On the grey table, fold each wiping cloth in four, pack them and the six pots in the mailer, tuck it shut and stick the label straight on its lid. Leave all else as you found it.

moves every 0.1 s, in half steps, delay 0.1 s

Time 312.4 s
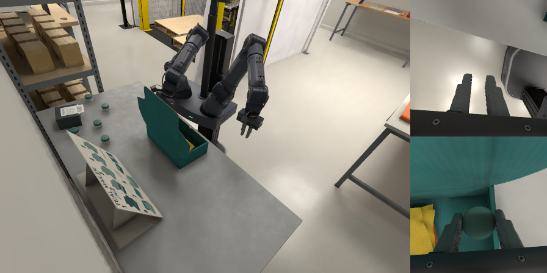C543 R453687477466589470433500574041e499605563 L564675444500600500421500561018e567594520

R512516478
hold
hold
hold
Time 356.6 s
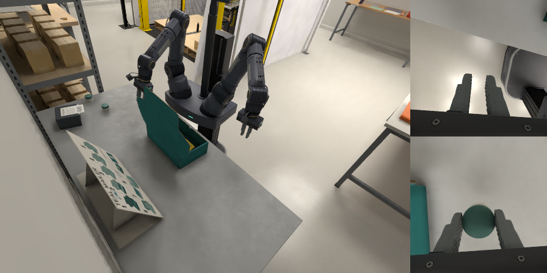C543 R427685505482597481428500569041e471592576 L564675444500600500421500561018e567594519

R582500461500502500500
R571498451500504500500
R571500441
R572500435498504498500
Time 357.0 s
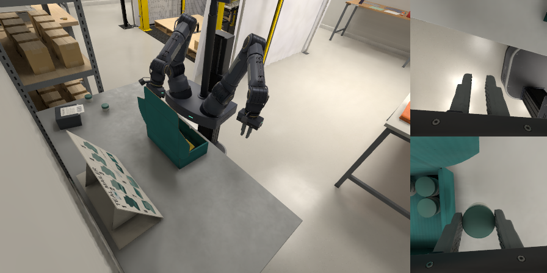C543 R444685496481597482429499571041e482595573 L564675444500600500421500561018e567594520

R572500433498504498500
R568500432498504500500e544536453
R562502435500504500500
R554504442500504500500
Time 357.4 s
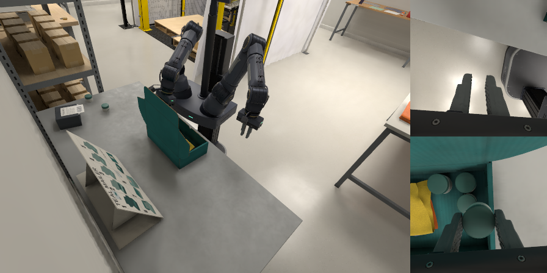C543 R459685482481597482431500573041e491601564 L564675444500600500421500561018e567594520

R545508451498504500500
R538514458
R530526465
R525536472
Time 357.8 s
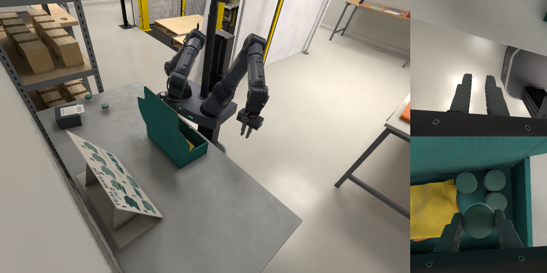C543 R468688471480597483433500574041e496608556 L564675444500600500421500561018e567594520

R513524484
hold
R500498502
hold
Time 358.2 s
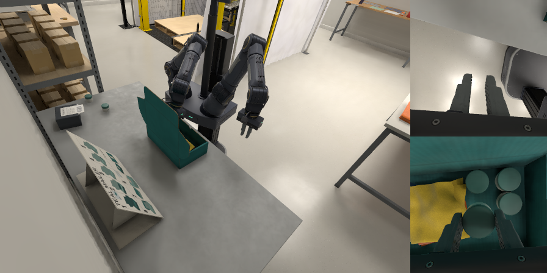C543 R471692468480597483433500574041e497612551 L564675444500600500421500561018e567594520

R500502502
R498516502
R498534502
R496540499
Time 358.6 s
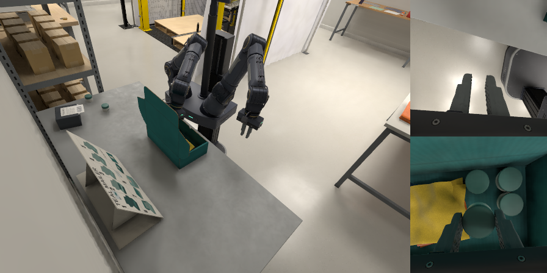C543 R471695468481597482433500574041e497612551 L564675444500600500421500561018e567594520

R494538499
R494536499
R494534497
R494530497e505518483
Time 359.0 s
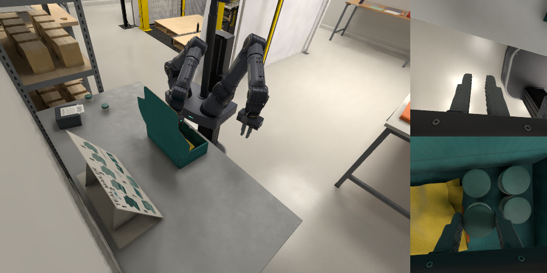C543 R470703467481597483433500574041e498615548 L564675444500600500421500561018e567594520

R494528499
R498522500
R500520502
hold
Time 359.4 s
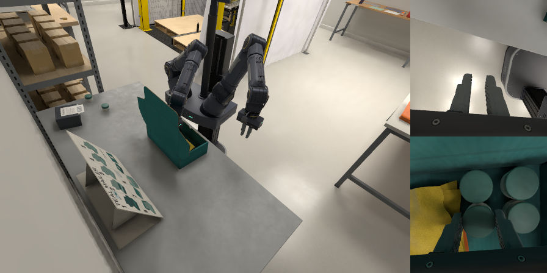C543 R469709466481597483433500574041e498618545 L564675444500600500421500561018e567594520

R499502504
R500498502
hold
R500498502500500500506
R500498502
R502498500
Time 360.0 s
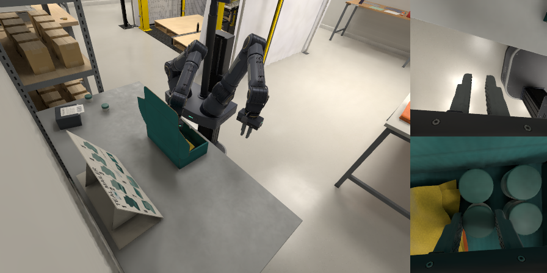C543 R469710466481597483433500574041e498618544 L564675444500600500421500561018e567594520

hold
hold
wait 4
R501488504
R503478507
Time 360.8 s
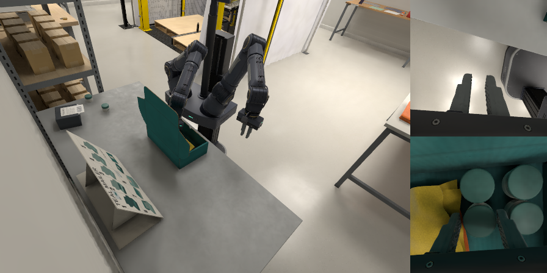C543 R469710466481597483433500574047e498618544 L564675444500600500421500561018e567594520

R505468509
R507464509
R509456510
R511448510
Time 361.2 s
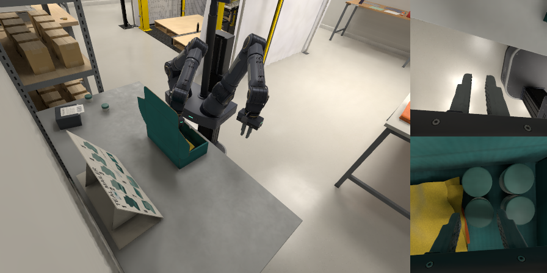C543 R470703467481597483433500574047e498616547 L564675444500600500421500561018e567594520

R512440510
R512438510
R509458508
hold
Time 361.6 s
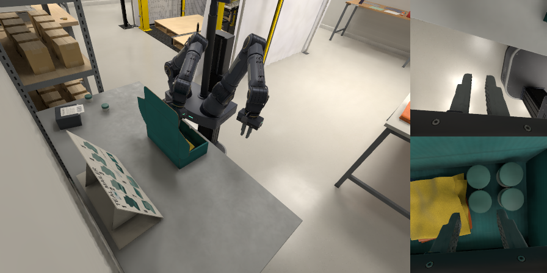C543 R473692469481597482433500574047e498612552 L564675444500600500421500561018e567594520

hold
hold
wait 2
R497500504
hold
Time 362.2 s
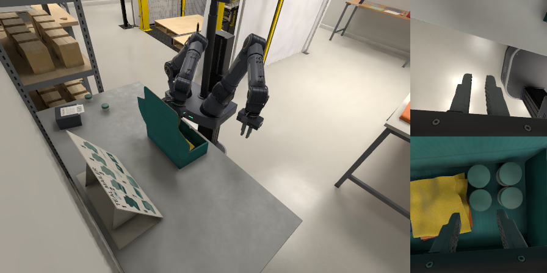C543 R473691469481597483433500574047e498611553 L564675444500600500421500561018e567594520

R499498504
hold
hold
R478496535503500496515e495484517
R456492566505500495500e482466537
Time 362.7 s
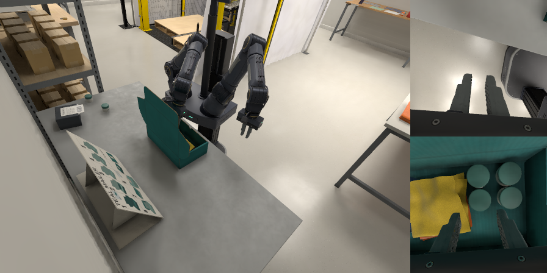C543 R473691469481597483433500574047e498611553 L564675444500600500421500561018e567594520

R446490580505500493500e468458545
R445490576505500493500
R441492571505500495500
R438492569507500495500
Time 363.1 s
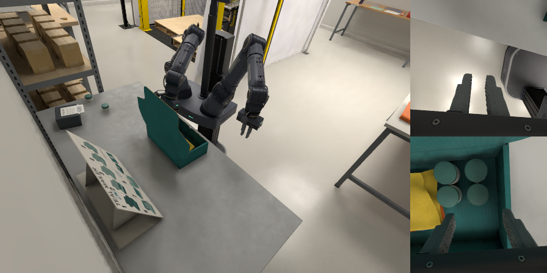C543 R463689483485598486433500574062e492603561 L564675444500600500421500561018e567594520

R438494567507500495500
R434496564505500495500
R430498557503502496500e462482522
R426500554502502498500
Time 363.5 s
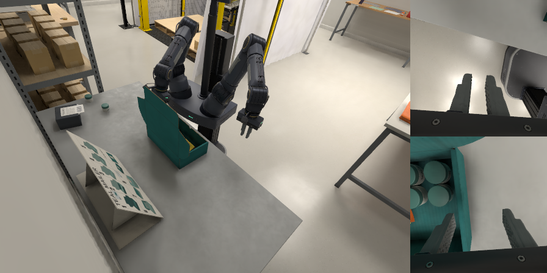C543 R450688497489599490433500574062e482597568 L564675444500600500421500561018e567594520

R423500550
R419498547
R417498545
R415498545
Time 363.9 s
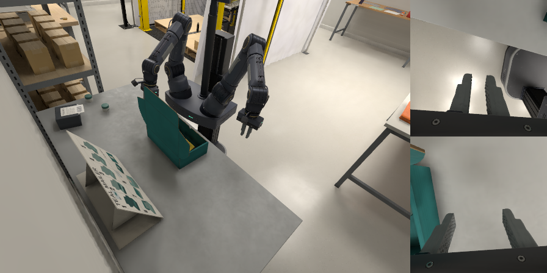C543 R434689507490599491433500574062e474594572 L564675444500600500421500561018e567594520

R418500541
R416500539e459498503
R414498538e462500500
R417500537
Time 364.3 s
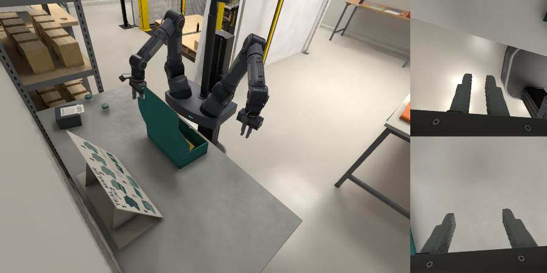C543 R416689515490599491433500574062e464592574 L564676444500600500421500561018e567594520

R415504534
R411506532
R408508531
R410510527
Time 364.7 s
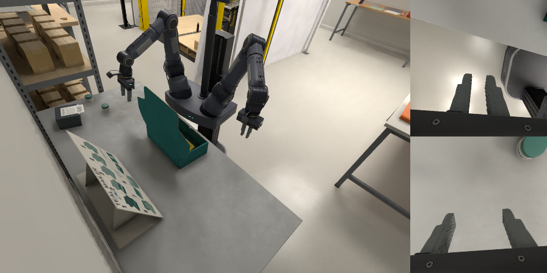C543 R398690522490599491433500574062e454593573 L564675444500600500421500561018e567594520

R417512521
R425514514
R432520509
R435526503e458526462
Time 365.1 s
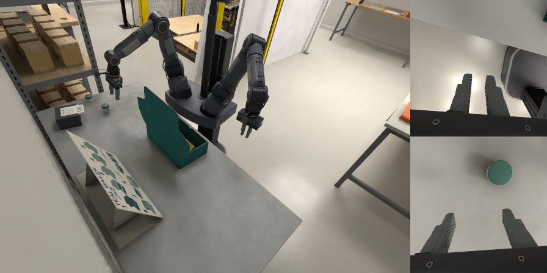C543 R380692526490599491433500574062e443597569 L564675444500600500421500561018e567594520

R441532498e458530460
R448534495
R470522497
R490506500
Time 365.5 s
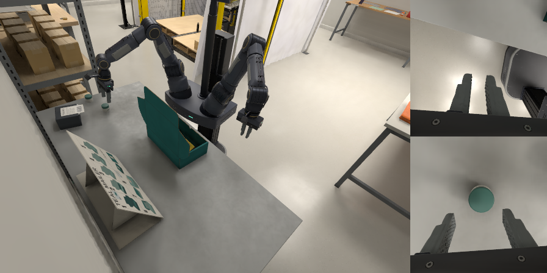C543 R367699525490599491433500574062e434603561 L564675444500600500421500561018e567594520

hold
hold
hold
hold
hold
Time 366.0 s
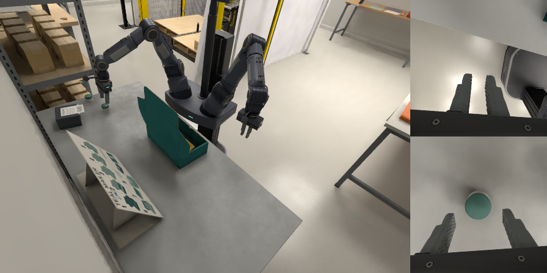C543 R366700525490599491433500574062e433603561 L564675444500600500421500561018e567594520

R500498500
hold
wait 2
R500512500
R498528500
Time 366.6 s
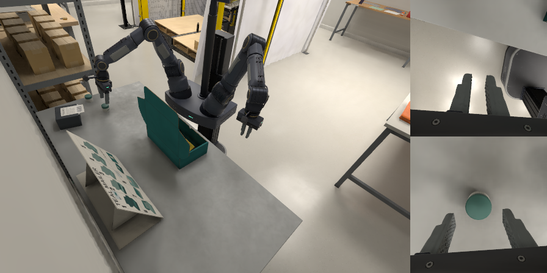C543 R365700525490599491433500574062e433603561 L564675444500600500421500561018e567594520

R496536499
R496536499
R496534499
R496532499
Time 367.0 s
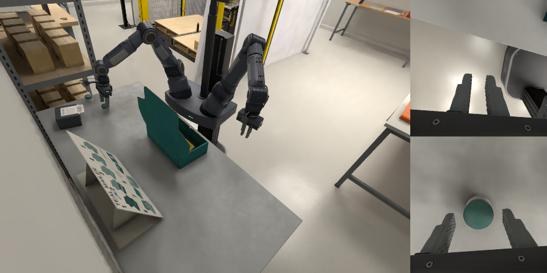C543 R365708524490599491433500574062e430606558 L564675444500600500421500561018e567594520

R498518500
hold
hold
hold
R500498502500500500497
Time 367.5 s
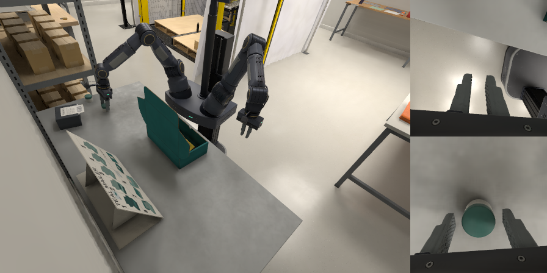C543 R364711524490599491433500574062e429608556 L564675444500600500421500561018e567594520

hold
hold
R500500502500500500497
hold
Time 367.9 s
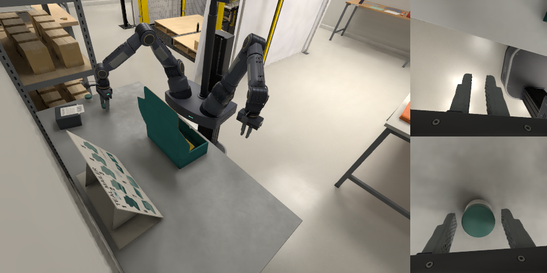C543 R364711524490599491433500575056e429608556 L564675444500600500421500561018e567594520

R500498502500500500497
hold
R502498502500500500497
hold
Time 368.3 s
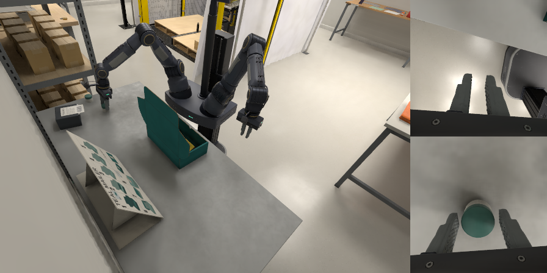C543 R364711524490599491433500575050e429608556 L564675444500600500421500561018e567594520

R500500502500500500497
hold
R502500500500500500497
R502498500
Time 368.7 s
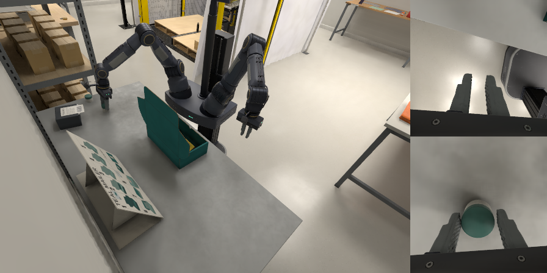C543 R364711524490599491433500575044e428608556 L564675444500600500421500561018e567594520

R500498502498500500497
hold
R500498502500500500497
hold
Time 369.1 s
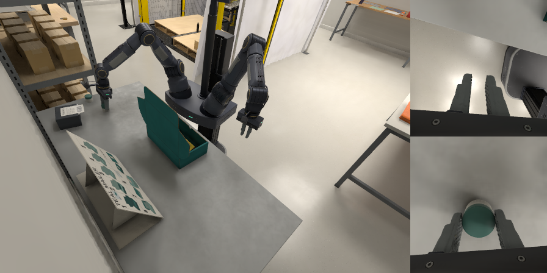C543 R364711524490599490433500575042e428608556 L564675444500600500421500561018e567594520

R502500502500500500497
R502500502500500500497
R502498502500500500497
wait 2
R501474504
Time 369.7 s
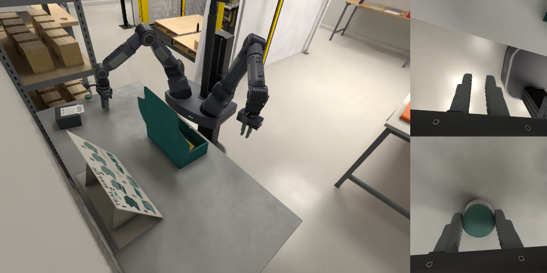C543 R364711524490599491433500574041e429608556 L564675444500600500421500561018e567594520

R503450505
R509440508
R514446511e527478521
R533448508e539474523
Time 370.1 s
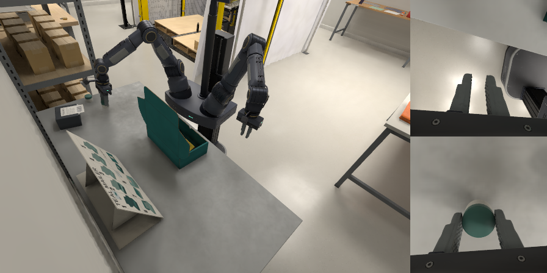C543 R365703524490599491433500574041e431605560 L564675444500600500421500561018e567594520

R557450501
R578454495
R593460491
R595468490
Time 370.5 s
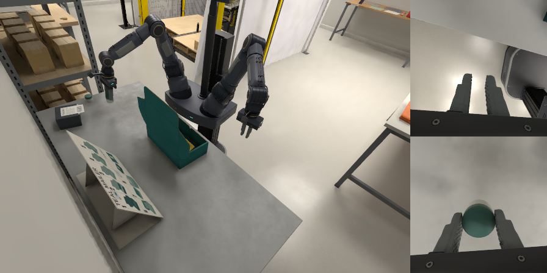C543 R376693525490599491433500574041e441598566 L564675444500600500421500561018e567594520

R591474491
R588480493
R592482493e553484533
R593486491e552488527
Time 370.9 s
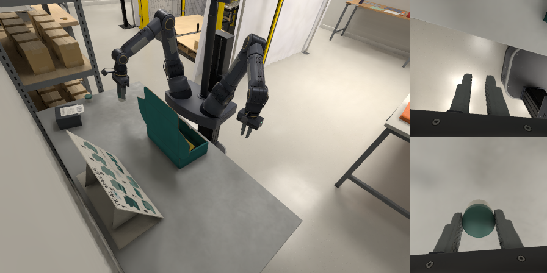C543 R395687522490599491433500574041e453593575 L564675444500600500421500561018e567594520

R591488487e549492524
R590492483e545494520
R588494480e544498514
R585496476e541500507
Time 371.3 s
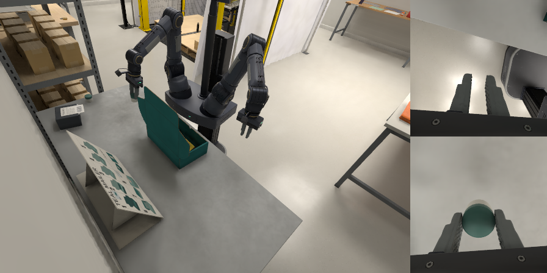C543 R414685520489599491433500575041e463591580 L564675444500600500421500561018e567594520

R586498474e542502501
R586500470e545504497
R587500468e546506492
R583498463e545510487
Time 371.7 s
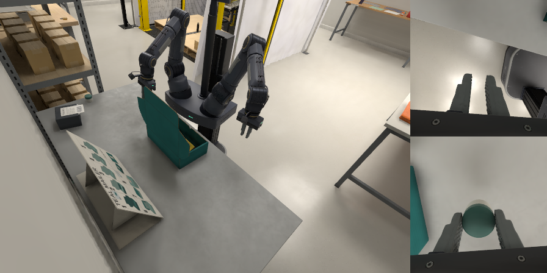C543 R433685514489599491433500575041e473591580 L564675444500600500421500561018e567594520

R580498457e544512479
R578500448
R577500442
R575504442
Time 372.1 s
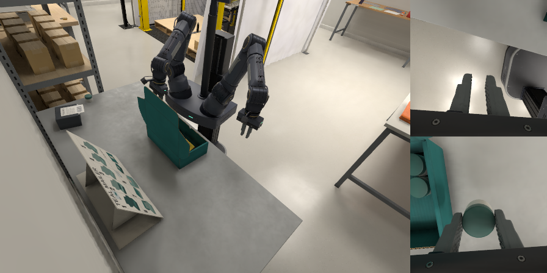C543 R450685504489599491433499575041e482594576 L564675444500600500421500561018e567594520

R568506445
R559510451
R545514459
R532526465
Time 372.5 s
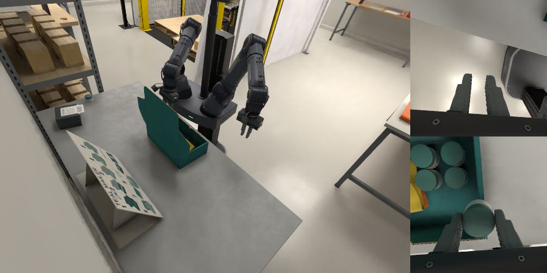C543 R464686492490599492433499575041e490599568 L564676444500600500421500561018e567594520

R521534471e522524467
R513524484
hold
hold
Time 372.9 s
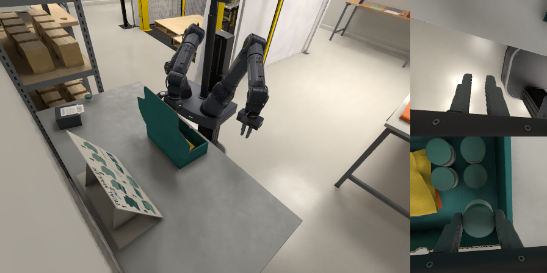C543 R470692486490599492433499575041e494604561 L564676444500600500421500561018e567594520

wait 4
R499498504
hold
hold
hold
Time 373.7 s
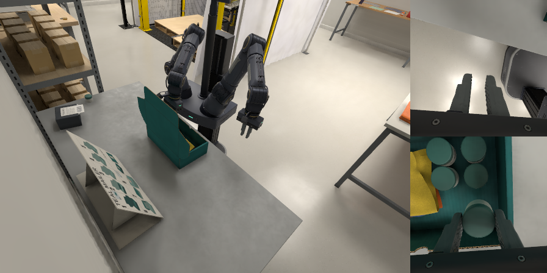C543 R470692486490599491433500574041e493604561 L564675444500600500421500561018e567594520

R498518502
R498536502
R496542499
R496540499
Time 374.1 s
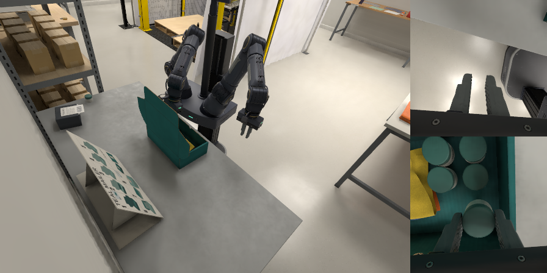C543 R469697486490599491433500574041e494604560 L564675444500600500421500561018e567594520

R492536497
R492534497
R494532497
R496528499
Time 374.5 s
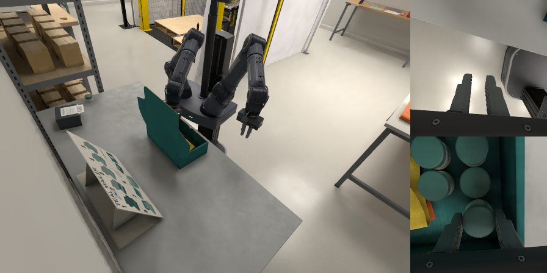C543 R468705485490599491433500574041e494607555 L564675444500600500421500561018e567594520

R498522502
R500518502
R500510502
hold
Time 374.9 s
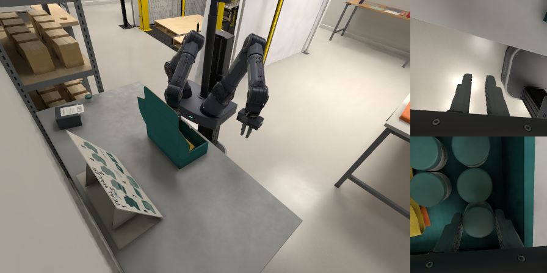C543 R468710484490599491433500575041e494609553 L564675444500600500421500561018e567594520

hold
hold
R500498502498500500506
hold
R502498502
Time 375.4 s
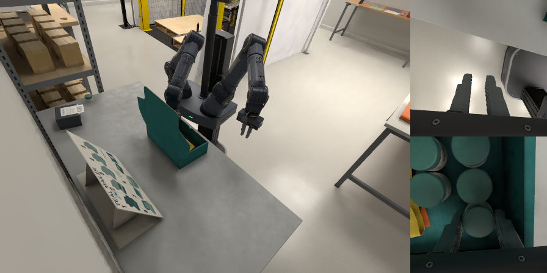C543 R468710484490599491433500575041e493609552 L564675444500600500421500561018e567594520

hold
hold
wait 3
R501490504
R503478505
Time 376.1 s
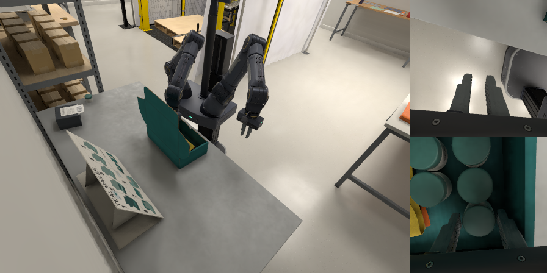C543 R468710484490599490433500575047e494609553 L564675444500600500421500561018e567594520

R507468507
R507464509
R509456510
R511448510e508488528
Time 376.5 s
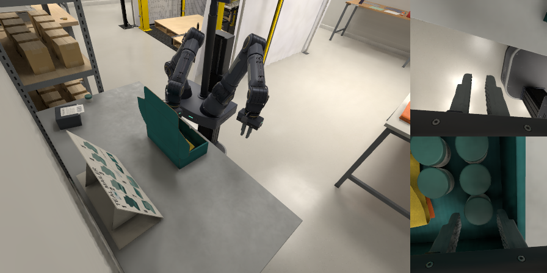C543 R469703486490599490433501575047e494607556 L564675444500600500421500561018e567594520

R512440510
R514438511
R509458508
R503484505
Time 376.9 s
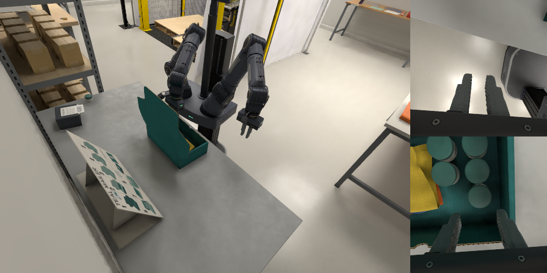C543 R472691487490599490433501574047e494603563 L564675444500600500421500561018e567594520

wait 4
R500500502
hold
R500500502
hold
hold
R470496523500500502515
